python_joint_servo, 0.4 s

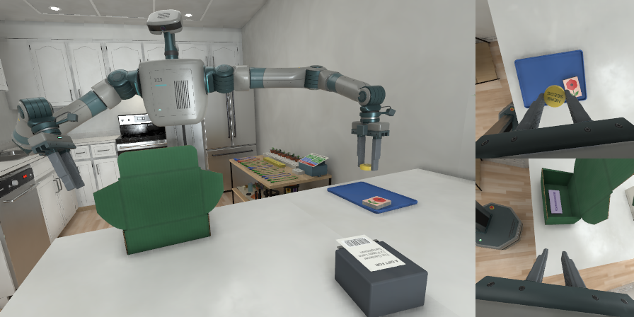R joints 36 51 -33 119 73 -88 -44, 549 -251 1109, 19 38 -91, 98 0 20, 35. L joints 51 88 -68 78 92 -73 -85, 429 760 1064, 0 1 -100, 97 26 0, 52. Torso joints 929. Base. Camera 1303 223 1325, -97 5 -22, 6 100 -6
right.servo_j([0.628, 0.884, -0.575, 2.072, 1.272, -1.541, -0.776])
right.gripper.move(0.035)
left.servo_j([0.883, 1.530, -1.186, 1.361, 1.598, -1.266, -1.484])
left.gripper.move(0.052)
torso.move(0.929)
base.move(0.000, 0.000, 0.000)

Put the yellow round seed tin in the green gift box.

right.servo_j([0.629, 0.884, -0.576, 2.072, 1.271, -1.542, -0.775])
left.servo_j([0.876, 1.498, -1.149, 1.819, 1.458, -1.321, -0.984])
left.gripper.move(0.042)
